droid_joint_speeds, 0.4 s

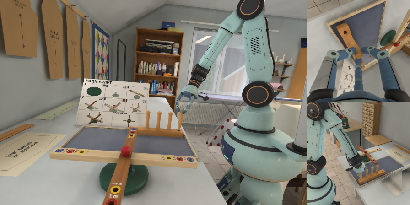R joints 33 4 143 60 42 -134, 314 -52 1006, 33 42 -85, 54 65 53, 17, tips 0 -16 146, 14 8 146, -15 8 146. Torso joints 295. Base. Camera 422 728 1212, 6 -97 -22, -99 -8 8

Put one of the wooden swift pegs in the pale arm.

[-0.50, -0.38, -0.01, -0.22, -0.01, 0.67, 0.99, 0.000, 0.000, 0.000, 0.000, 0.000, 0.000, 0.000, 0.000, 0.000, 0.000, 0.000, 0.000, 0.000]
